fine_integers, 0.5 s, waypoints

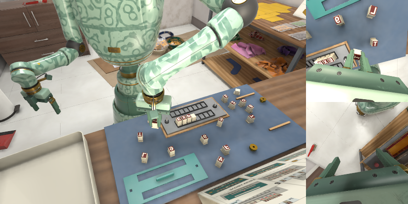R 366 -303 2, 0 0 -100, 0 100 0, 110. L 417 238 81, 0 0 -100, 1 -100 0, 19. Base. Camera 829 348 585, -70 -19 -69, -22 97 -5
36572,-30300,208,1,-31407,-9,11000,41736,23799,8083,31406,92,50,1888,0,0,0

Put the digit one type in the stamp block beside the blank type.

36569,-30285,220,3,-31413,-3,11000,37941,29734,9342,28605,12906,-83,1097,1,2,2
